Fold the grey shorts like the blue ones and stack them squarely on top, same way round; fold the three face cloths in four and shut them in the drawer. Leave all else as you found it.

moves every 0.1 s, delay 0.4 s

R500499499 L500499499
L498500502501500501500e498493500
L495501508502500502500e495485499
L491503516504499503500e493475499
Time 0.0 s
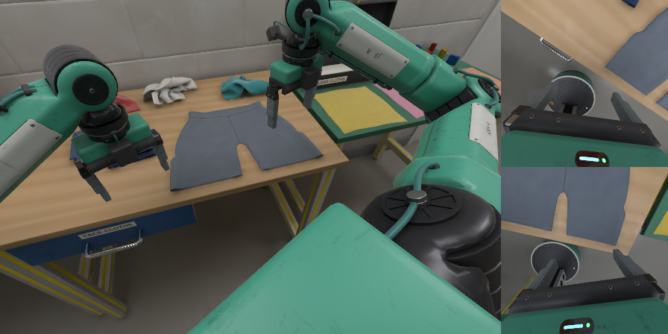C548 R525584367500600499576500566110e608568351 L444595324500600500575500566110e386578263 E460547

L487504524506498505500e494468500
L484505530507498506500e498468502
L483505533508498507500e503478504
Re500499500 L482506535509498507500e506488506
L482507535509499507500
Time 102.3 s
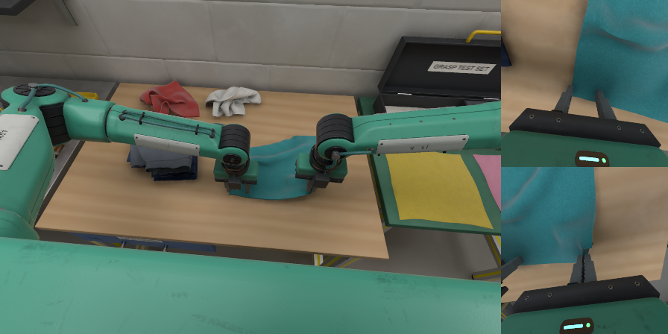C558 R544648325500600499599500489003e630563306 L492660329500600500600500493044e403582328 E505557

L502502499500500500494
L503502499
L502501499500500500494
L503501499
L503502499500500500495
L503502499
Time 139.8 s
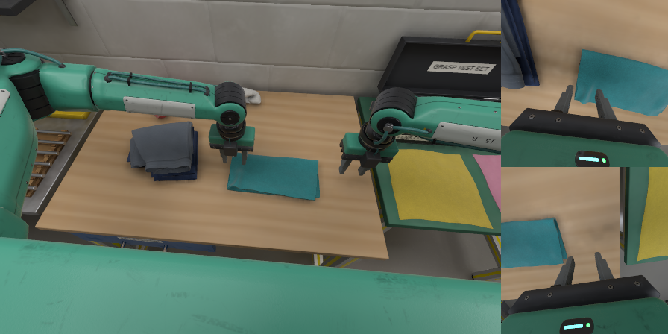C558 R572639332499600500600501492040e648561286 L490645345500600500600500492044e401568331 E505557

R524493481 L500510499
R524494481 L499511499
R524495481 L499511499
R524495481 L499510499
R524495483 L499509499
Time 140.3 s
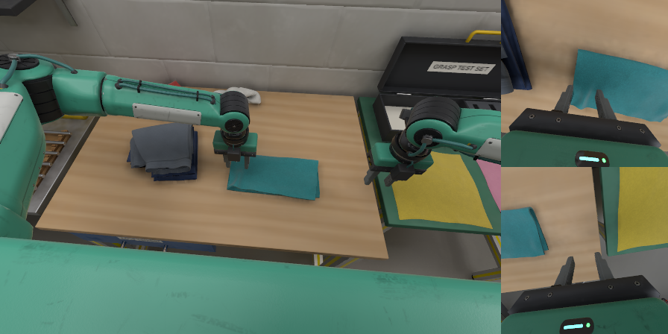C558 R585635322500600500600500492040e657559270 L491651345500600500600500492044e404570331 E505557

R522496484 L499508499
R516497487 L499507499
R511498491 L499505500
R505499496
R501499498
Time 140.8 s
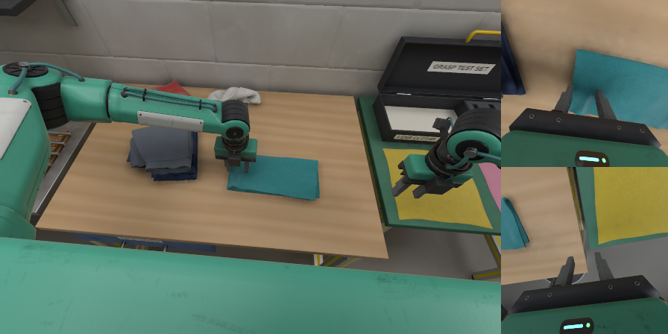C558 R599633313500600500600500492040e663558251 L491657345499600500600501492044e404574331 E505557

L499499499
R499499499501500500500
hold
hold
hold
hold
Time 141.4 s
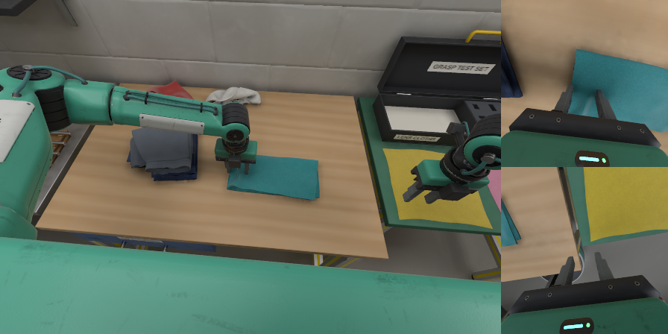C558 R603632310500600500600500492040e664558243 L491659345500600500600500492044e405575331 E505557

hold
R498499500
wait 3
L499500499
L499501499
hold
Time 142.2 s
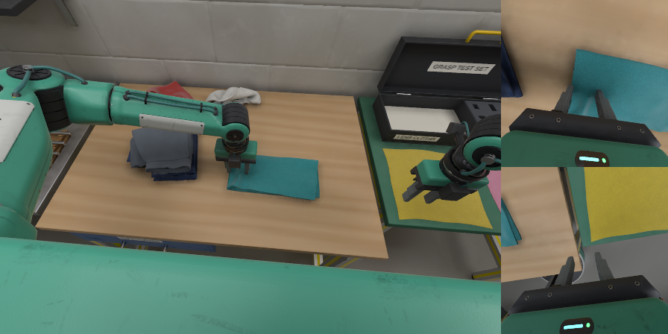C558 R603633310500600500600500492040e664558243 L491659345500600500600500492044e405575331 E505557

L499501499
L499501499
L499501499
L499501499
L499502499
L500502499500500500493
L501501499
R499499499 L501501499500500500490
L501502499500500500494
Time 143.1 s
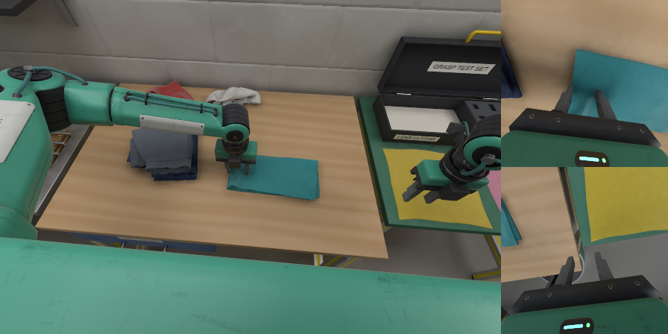C558 R603633310500600500600500492040e664558243 L491659345500600500600500492044e405575331 E505557

L502502499500500500490
L502502499500500500494
L502502499500500500496
L502501499
L502502499500500500493
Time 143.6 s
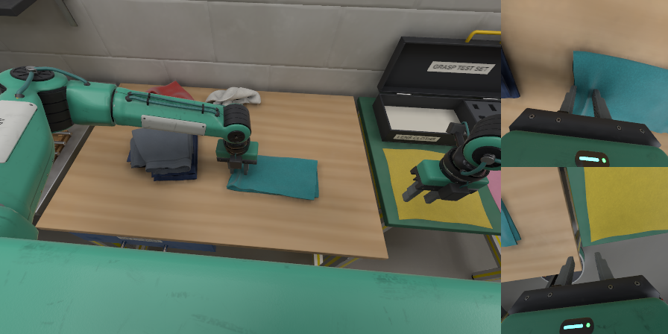C558 R603633310500600500600500492040e664558243 L492660345500600500600500492025e405576331 E505557

L502502499
L502502498500500500495
L503502498
L503502498500500500496
hold
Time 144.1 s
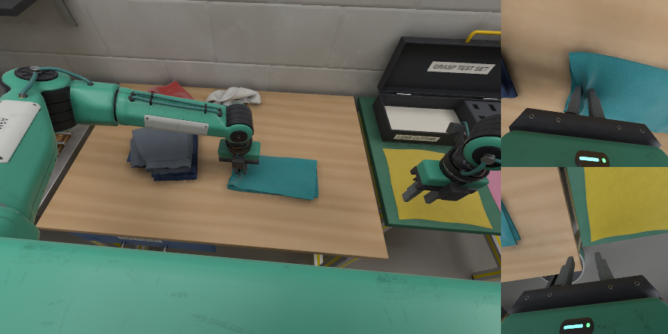C558 R603633310500600500600500492040e664558243 L494660346499600500600501492015e407576332 E505557

L502502499
L502502499
L502502498
hold
hold
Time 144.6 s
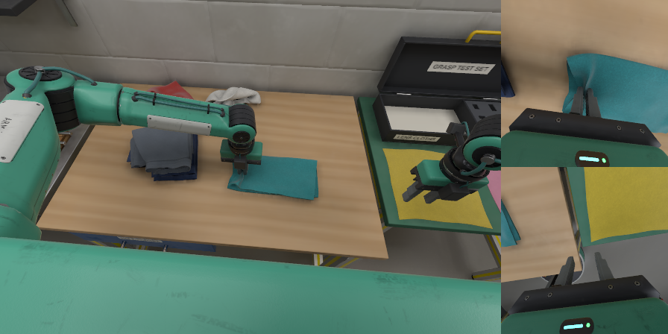C558 R603633310500600500600500492040e664558243 L495660345499600501600501492006e408576332 E505557

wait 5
L500500498500500499497
L500498498500500499506
L498497499499500498500
L497496499499500497525
L495496499500500496500
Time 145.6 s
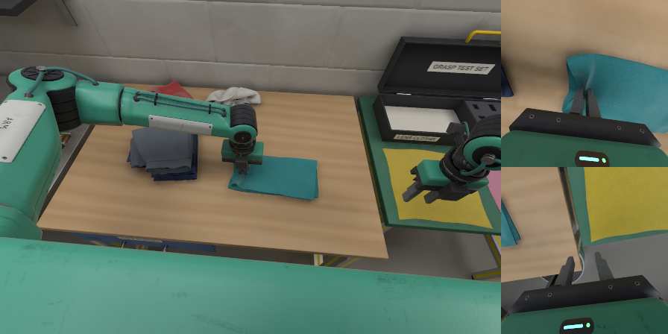C558 R603633310500600500600500492040e664558243 L496660345499600501600501492006e409576332 E505557

L493496500500500496540
L492497501499500496500
L492498501499500496535
L493498500500500497500
L494499500500500498500
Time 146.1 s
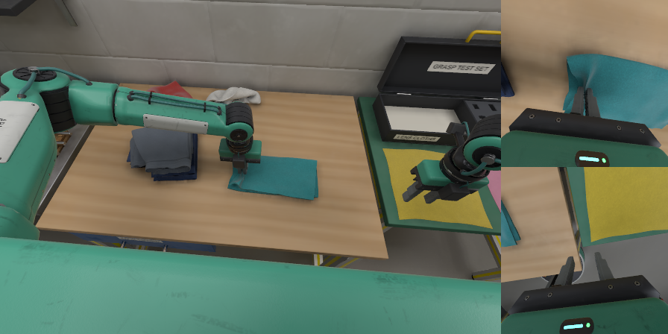C558 R603633310500600500600500492040e664558243 L495658345503600500600497492005e405576331 E505557

L496499500
hold
hold
hold
hold
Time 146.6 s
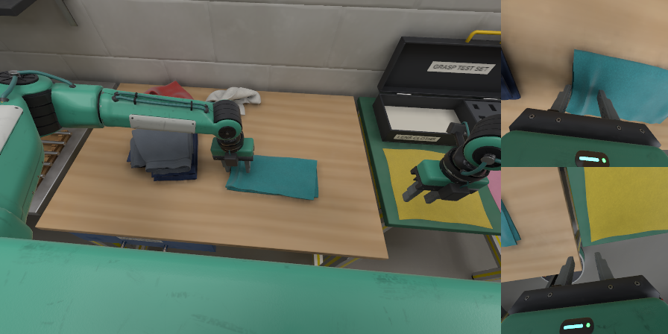C558 R603633310500600500600500492040e664558243 L492657346509600499599491492052e399576329 E505557

L499502500
L499504500
L499505499
L499504499
hold
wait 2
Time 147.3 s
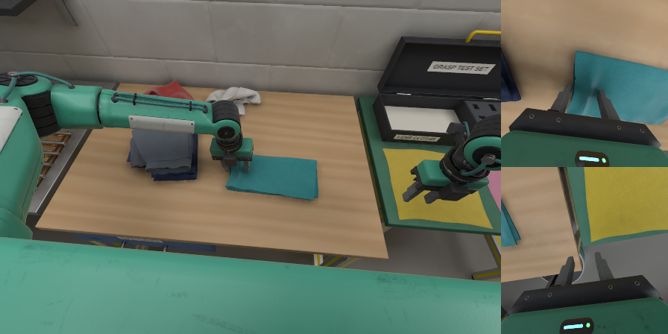C558 R603633310500600500600500492040e664558243 L491658346509600499599491492052e399577328 E505557

L499500499
L499501499
L499502499
hold
L499501499
L500501499
L500502499
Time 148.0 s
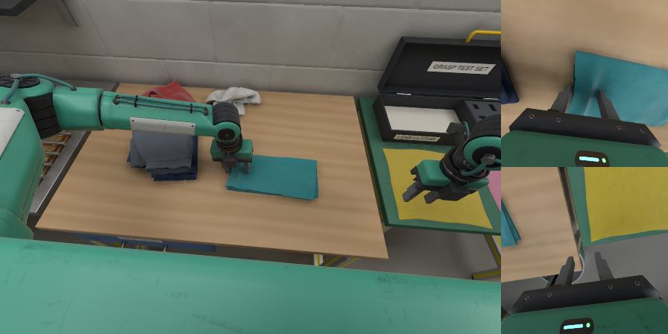C558 R603633310500600500600500492040e664558243 L491660346509600499599491492052e399578328 E505557

hold
hold
L499502499
L500502499501500500492
L501501499
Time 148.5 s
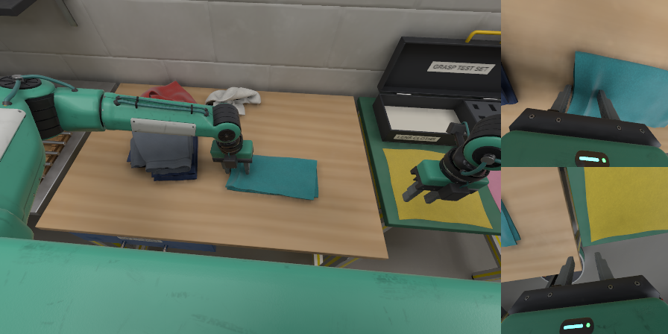C558 R603633310500600500600500492040e664558243 L491660346509600499599491492052e400578328 E505557

L501502499500500500491
L501502499
L501502499500500501496
L502502499
L502502499500500500493
L503502499500500500500
L502502499500500501495
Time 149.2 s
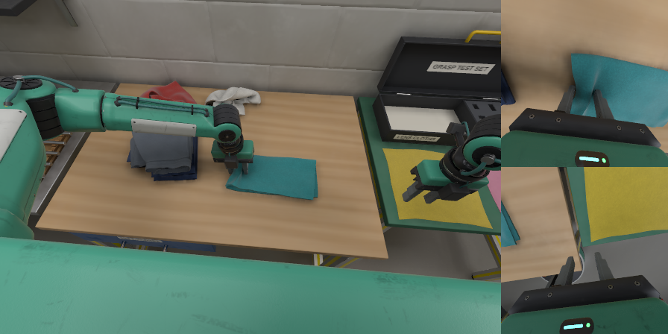C558 R603633310500600500600500492040e664558243 L492660346510600500599490492038e400578328 E505557

L502502499
L501502499500500500494
L502502499
L501502499500500500493
L502502499
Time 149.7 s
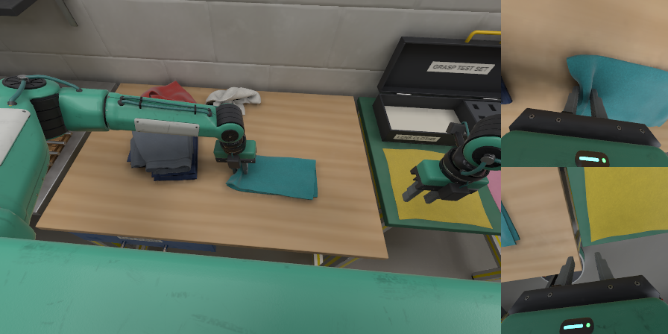C558 R603633310500600500600500492040e664558243 L494660346509600500599491492022e402579329 E505557

L502502499500500501493
L502502499
L503502499500500500494
L503502498500500500494
L502502498500500500494
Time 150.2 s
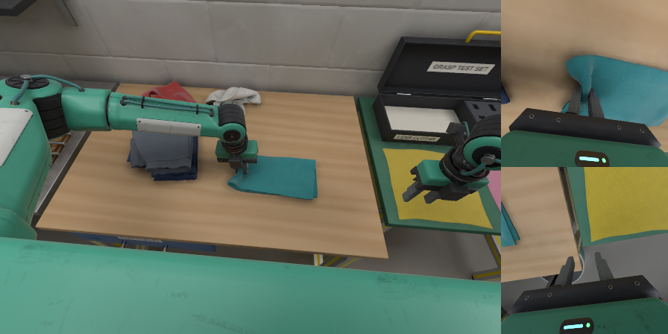C558 R603633310500600500600500492040e664558243 L495660346510600499599490492014e402579329 E505557

hold
hold
hold
hold
hold
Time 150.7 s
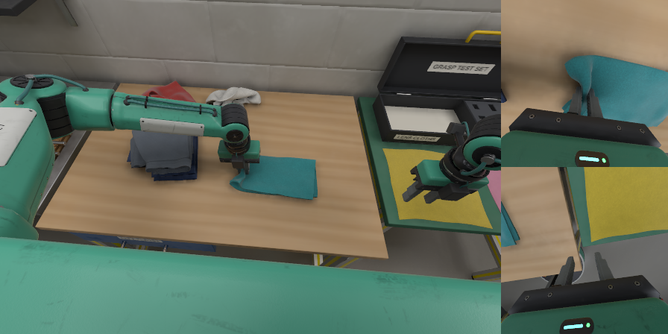C558 R603633310500600500600500492040e664558243 L496660346509600500599491492011e404579330 E505557

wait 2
L500498499
L501494499500500501500
L503488499500500502500
L506484498500500503500
L508482498500500505500
L509482498501500505500
L512482498501500506500
L514483497501500506500
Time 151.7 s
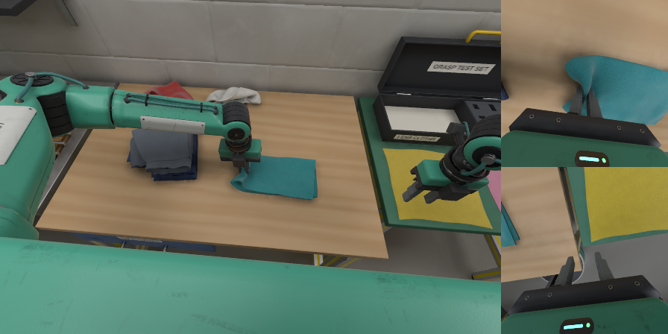C558 R603633310500600500600500492040e664558243 L497657346508600499599492492009e405578330 E505557

L515485497501500507500
L515487498501500507500
L517489498501500507500e533489508
Re500497504 L517490497501500508500
L517491497501500509500
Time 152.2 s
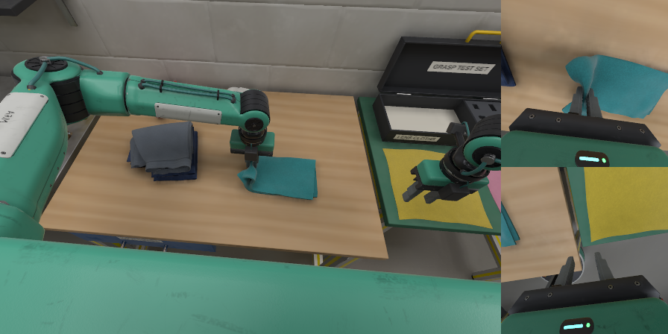C558 R603633310500600500600500492040e664558243 L503648345498600500600502492009e414573335 E505557

L518492497501500508500
L519494497501500508500
L518496497501500508500
L518500497501500508500
L517504497501500508500
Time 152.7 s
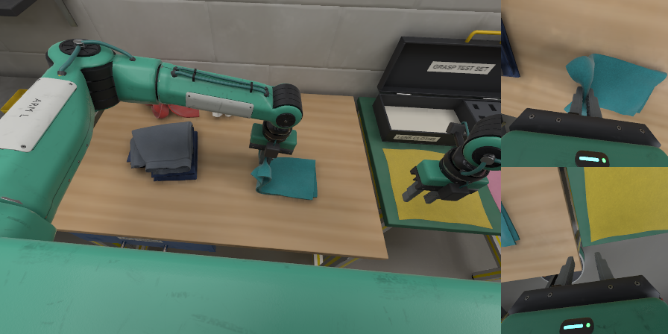C558 R603633310500600500600500492040e664557243 L512643344483599502598517492009e431568338 E505557

L517507497501500508500
L517509497501500508500
L516511497501500508500
L515511497501500507500
L515511497501500507500
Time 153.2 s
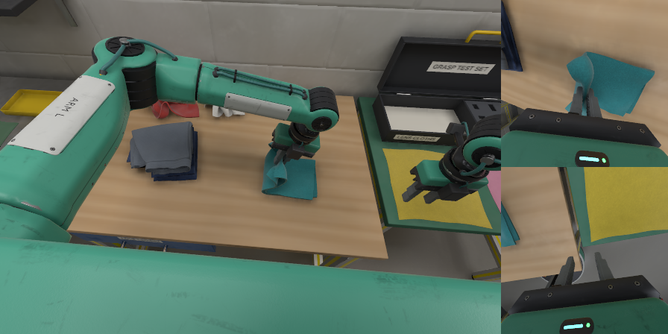C558 R602633310500600500600500492040e664557243 L522643343469595502595531492008e449567339 E505557

L515511497501500507500
L515512497501500507500
L514512498501500507500
L513512498501500506500
L512510497501501505500
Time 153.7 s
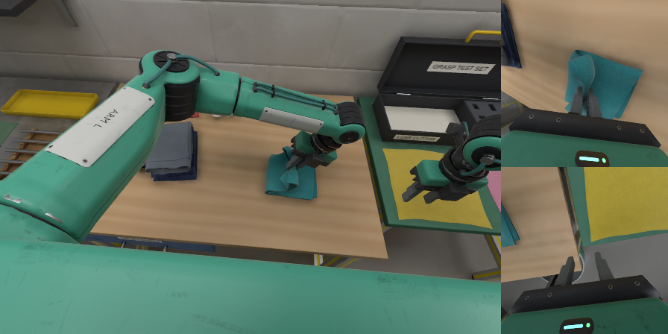C558 R602633310500600500600500492040e664557243 L531649342456590503589545493008e467572335 E505557

L509507498501501504500
L506505498501500503500
hold
L500500499
hold
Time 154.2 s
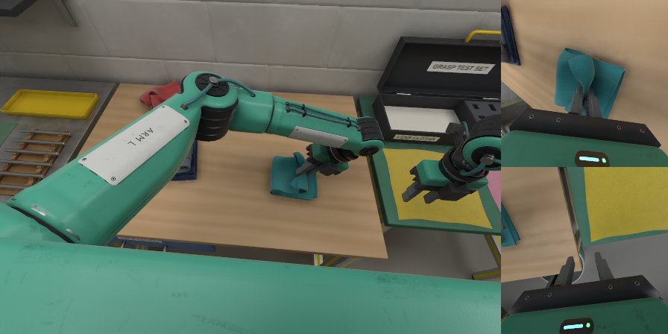C558 R602633310500600500600500492040e664557244 L539655341445584504583555493008e482577328 E505557

hold
hold
L500498499500500500507
L501495500500500500520
L503493499500500498500e503495500
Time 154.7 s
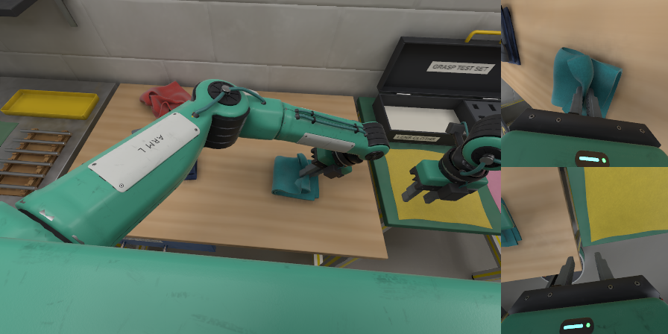C558 R602633310500600500600500492040e664557244 L541657341443582505582557494008e486579326 E505557

L506492499500500496500e501494501
L509495498499500494500e499495501
L511498497499500492500
L513500498499500491500
L515500498499500490505
L516500497499500489500
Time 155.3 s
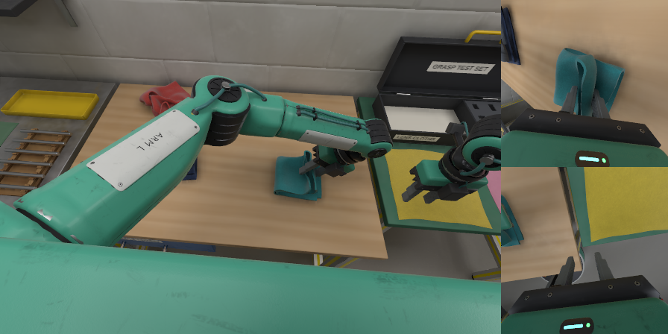C558 R602633310500600500600500492040e664557244 L543655341445583505583555494028e486577326 E505557

L517499497499500488497
L514499497499500488500
L510499497499500489500
L505497498499500492500
L502495498500500494500
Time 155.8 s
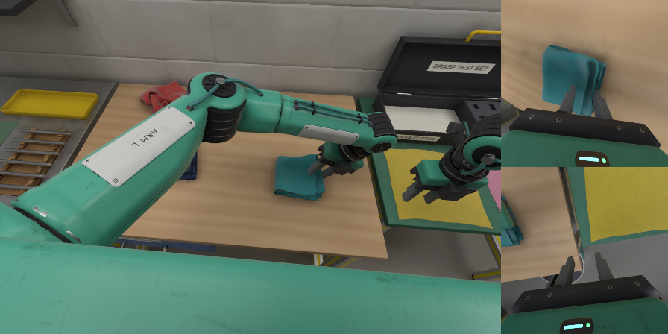C558 R602632310500600500600500492040e664557244 L550654340460591503591541493033e484576327 E505557

L500493498500500495500
L499491497500500495500
L498488498499500495500
L497486498499500495500e490492506
L497485497500500495500
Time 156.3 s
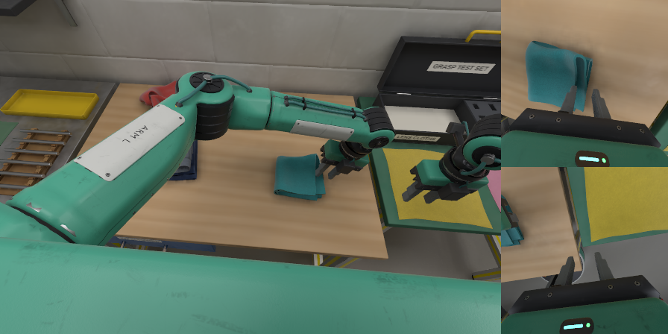C558 R602632310500600500600500492040e664557243 L556653340475597502597525492030e479577329 E505557

L497484497500500495500
L496483497499500496500
L495484498499500496500
L496487498500500497500
L496490498500500498500
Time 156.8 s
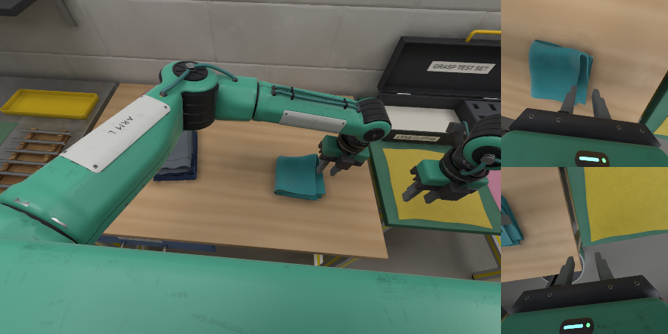C558 R602632310500600500600500492040e664557243 L555648339484599501598516492030e473573332 E505557

hold
hold
L499499500
hold
hold
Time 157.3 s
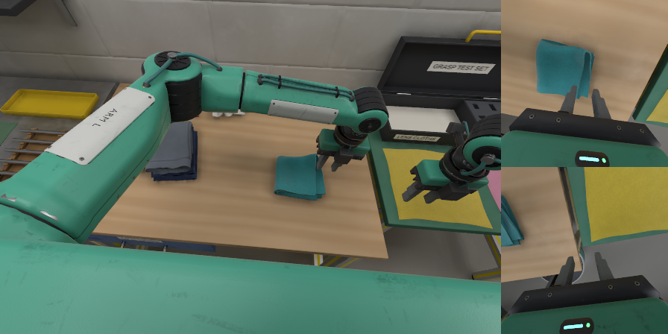C558 R602632310500600500600500492040e664557243 L554640338491600501599509492030e467571335 E505557

hold
L498499499
hold
hold
hold
B497500500
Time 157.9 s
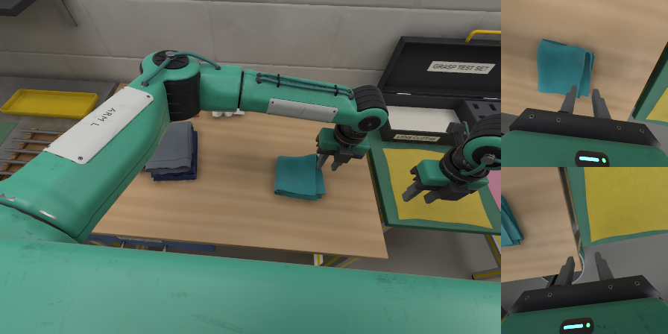C558 R602632310500600500600500492040e664557243 L554640338491600501599509492030e467571335 E505557

B487499500
R499498498 B472498500
B458496500
B448495500
B442495500
B440495500
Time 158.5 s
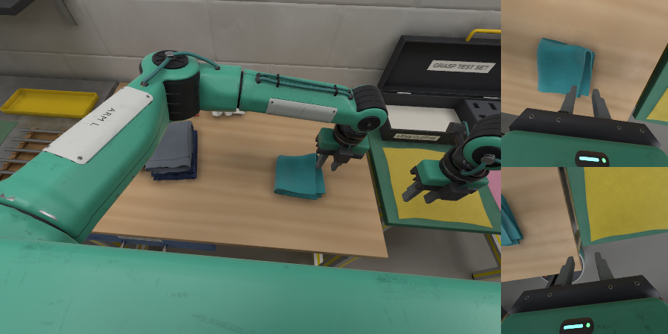C558 R602633309500600500600500492040e664557242 L553640337491600500599509492030e467570333 E505557

B441495500
B446495500
B454496500
B466497500
B480499500
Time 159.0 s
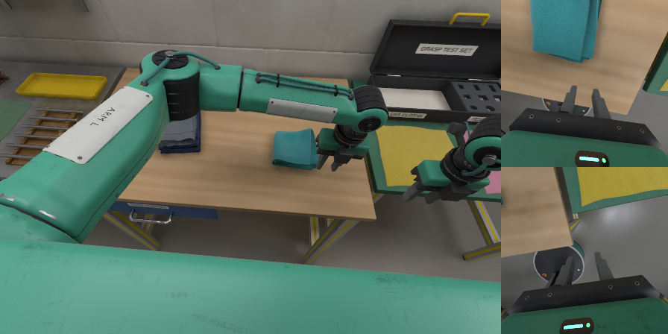C558 R602632310500600501600500492040e664557243 L553640338491600501599509492030e466571335 E505557

hold
hold
hold
hold
hold
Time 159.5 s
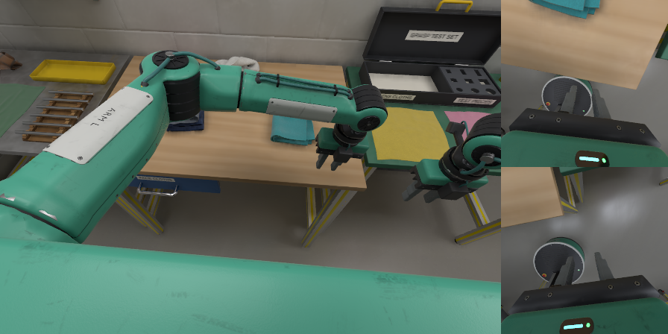C558 R602632311500600501600500492040e664557246 L553640339491600501599509492030e466571337 E505557

hold
hold
hold
L491499499501502500500
L482499499502505500500
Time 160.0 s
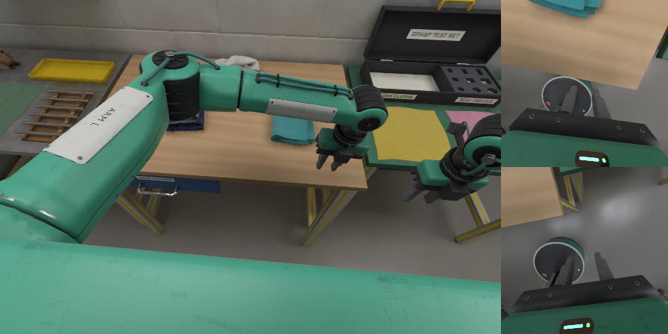C558 R602632310500600500600500492040e664557243 L553640338491600501599509492030e466571335 E505557

L472499500503508500500
L464499500504511500500
L458500500505513500500
L455500500505514501500e461490506
L454500499505513501500e462489504
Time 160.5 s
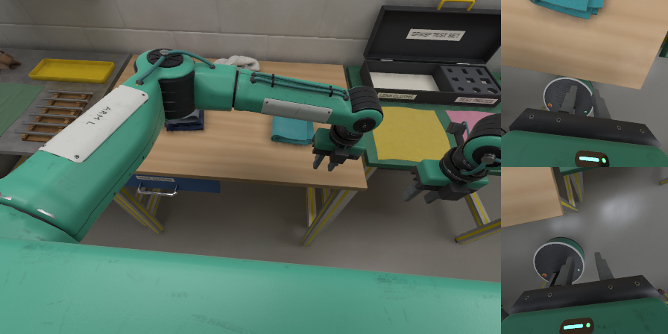C558 R602632310500600500600500492040e664557243 L550640338491600502599509489030e463570336 E505557

L455501498505513501500e461491502
L455501498505514501500e460493500
L455501498505514501500e459492498
L456501498505514501500e459492496
L456502498505514501500e459492494
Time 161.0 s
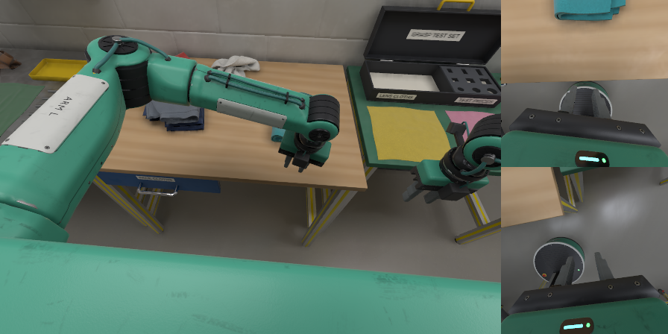C558 R602632310500600500600500492040e664557243 L529641338492599513594512468030e443566339 E505557

L456503497505514500500e456491492
L457502497505513500504
L458502497505513501500
L458502497505514501500
L457503496506514502500
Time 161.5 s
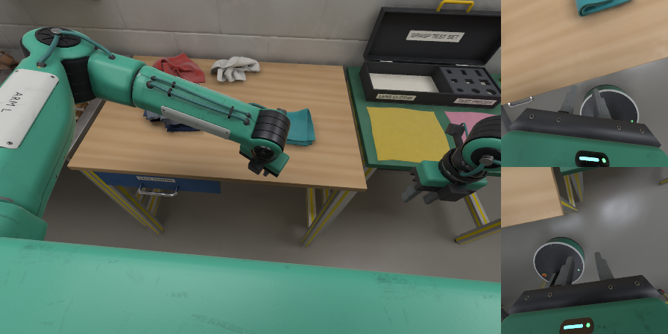C558 R603633310500600500600500492040e664557243 L506642337496597524582517446030e420562337 E505557

L457504496507513504500e463494482
L457507495507513506500e467492483
L456509494507513507503
L455511492508512507500
L456512492508512507494e459517469
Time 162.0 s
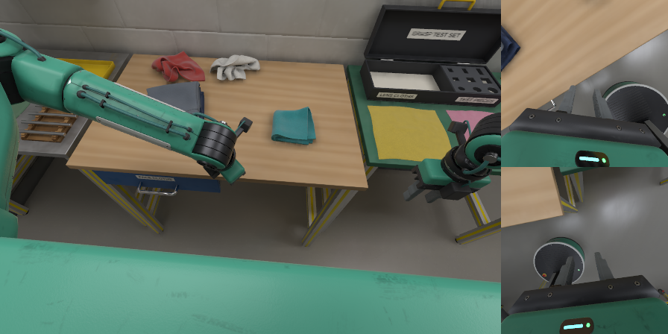C558 R603632310500600500600500492040e664557243 L483642336502594534566524429034e397558330 E505557

L457515491508513507500e451530458
L457517491508513507500e453530452
L458519492508513507500e456524449
L460520493508513507500e463517450
L463521495508512506500e470514452
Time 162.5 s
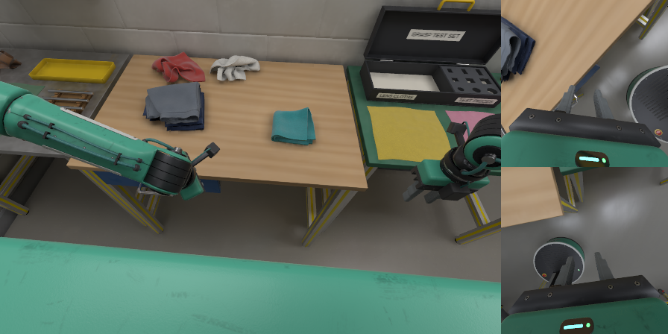C558 R603632310500600500600500492040e664557243 L461648332501589546543541420034e377560317 E505557

L465522496508512506500e476508458
R500499499 L467524499508512507500e482507464
L471525501508511506500e487506472
L475527504508508505500
L479528506507506504500
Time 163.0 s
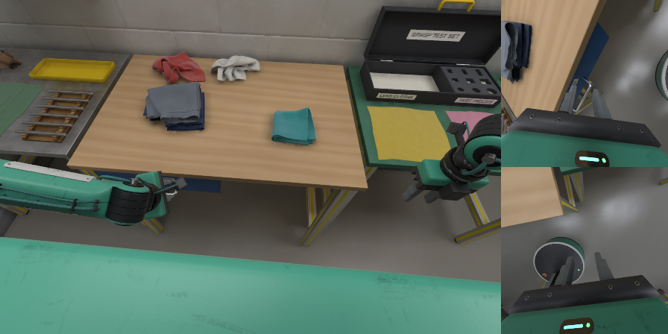C558 R603632310500600500600500492040e665557243 L441658329502582557520555419031e356571291 E505557

L485523507505504503500
L491517505504502502500
L496509502
hold
L499499500500500500500
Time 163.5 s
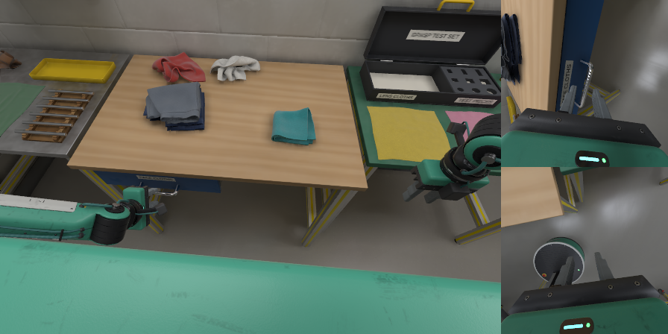C558 R603632310500600500600500492040e665557244 L425673330505573568497568427031e351575279 E505557

hold
hold
L500499499
hold
L501499499
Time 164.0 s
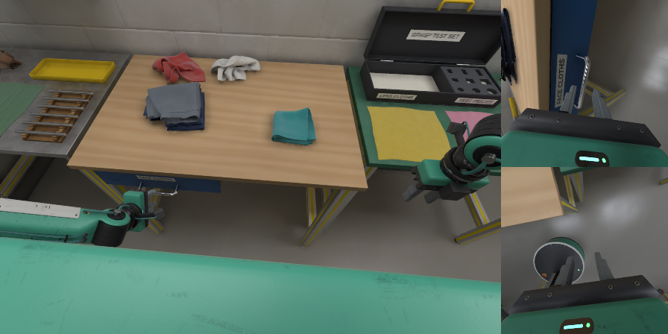C558 R603632310500600500600500492040e665557244 L422678332505571570495571429031e351577279 E505557

hold
L501499499
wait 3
L500501500
L500502502
L500503503
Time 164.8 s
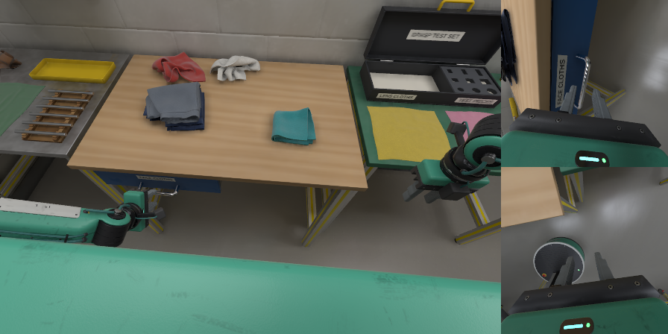C558 R603632310500600500600500492040e665557244 L422678332505571570495571429031e351577279 E505557

L500503503
L500503503
L499503503
L499504503
L500504503
L501504503
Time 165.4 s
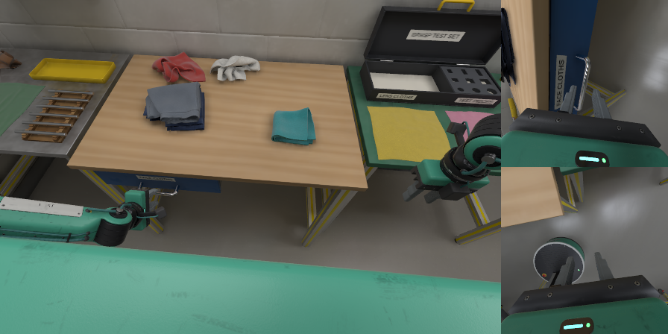C558 R603632310500600500600500492040e665557244 L422679333505571570495571429031e352578280 E505557

L500503503
L499503503
L499503503
L500503504
L500503504
